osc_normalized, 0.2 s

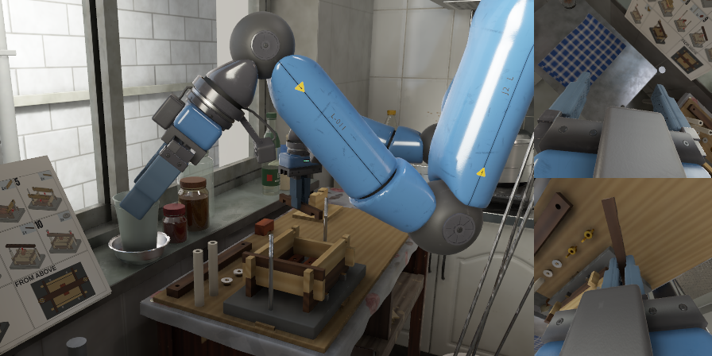R 515 -156 147, -1 0 -100, -55 -83 0, 11. L 475 465 335, 55 34 -76, 53 -85 0, 94. Base. Camera 97 915 496, 42 -88 -24, -90 -43 1

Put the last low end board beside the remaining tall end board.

[0.051, 0.257, 0.057, -0.010, 0.002, 0.216, 1.00, 0.000, 0.000, 0.000, 0.000, 0.000, 0.000, -1.00, 0.000, 0.000, 0.000]
